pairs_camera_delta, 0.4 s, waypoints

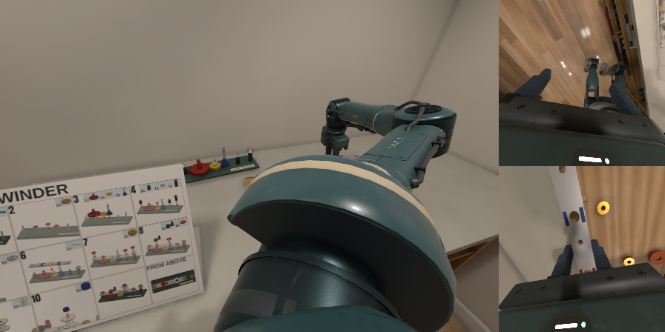R 327 -34 761, 15 74 66, 16 64 -75, 36. L -374 263 -114, 0 83 56, 41 -51 75, 110. Base. Head -66 34. Camera 492, 0 -83 -56

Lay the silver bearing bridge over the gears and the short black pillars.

R: position x=-69 y=-35 z=-19 rotation rx=+0.0 ry=-0.8 rz=-1.2 grip=-10 | L: position x=+0 y=+0 z=+0 rotation rx=+0.0 ry=+0.0 rz=+0.0
